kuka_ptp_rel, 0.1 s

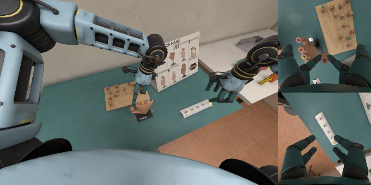R joints 116 79 -108 122 -82 94 -135, 390 -319 201, 0 0 -100, 100 -4 0, 45, tips 19 -31 131, 19 31 131, -19 31 131, -19 -31 131. L joints 120 11 -114 101 -65 84 84, 398 41 188, -1 25 -97, 100 9 2, 112, tips 19 84 122, 19 -84 122, -19 -15 131, -19 14 131. Torso joints 660. Base. Camera 124 5 568, 55 6 -83, 10 -99 0

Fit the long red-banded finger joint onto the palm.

L: PTP_REL {A1 1.55, A2 0.66, A3 1.17, A4 2.06, A5 2.19, A6 0.43, A7 4.02}
